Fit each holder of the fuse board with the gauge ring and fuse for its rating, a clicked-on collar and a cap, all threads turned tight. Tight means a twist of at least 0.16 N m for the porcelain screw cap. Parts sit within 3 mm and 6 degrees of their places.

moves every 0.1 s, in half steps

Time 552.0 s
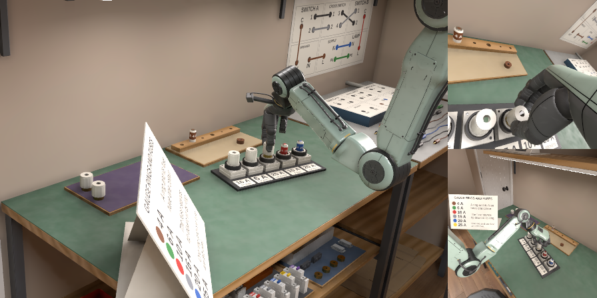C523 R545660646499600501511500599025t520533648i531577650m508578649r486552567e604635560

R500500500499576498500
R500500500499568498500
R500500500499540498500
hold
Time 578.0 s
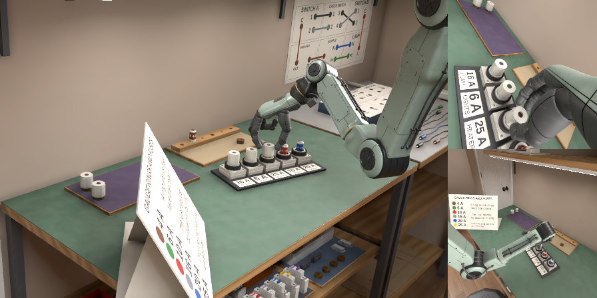C523 R545660647500600501402499521035t520529648i531583650m508583650r487548580e607633572

R500500500499430498500
R500500500499430498500
R500498500497448500500
R500498500497478500500
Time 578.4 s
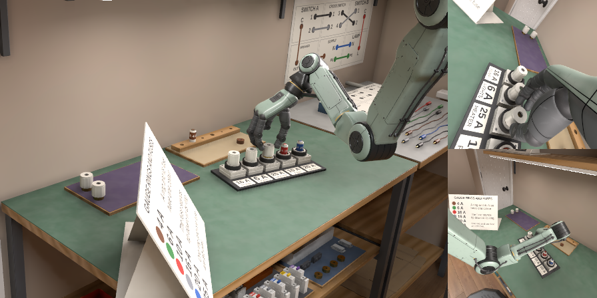C523 R545660647499600500406499467035t520529648i531583650m508583650r487548580e602628585

hold
R500500497
hold
hold
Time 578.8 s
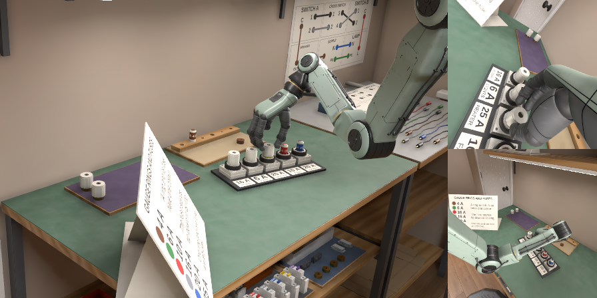C523 R545660646500600500406500465035t520529648i531583650m508583650r487548580e602627586

Rt500501500i500499500m500498500
Rt500504500i500496500m500495500
R500500500500502500500
Rt500500501i500496500m500495500
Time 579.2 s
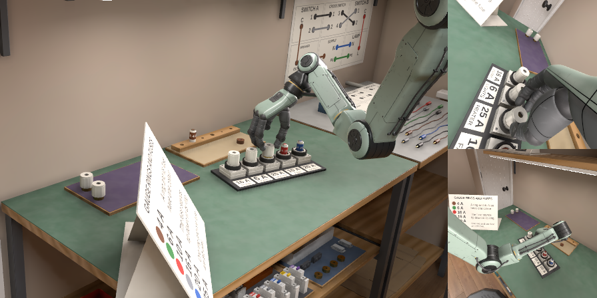C523 R545660647500600500406500466030t520531649i531580650m508579650r487548580e602627586

R500500500500502500500t500498500i500496500m500495500
R500500500500506500500i500496500m501500500
R500500500500514500500i500499500
R502500499500526500500t500509498i499498499m500496498r500500499
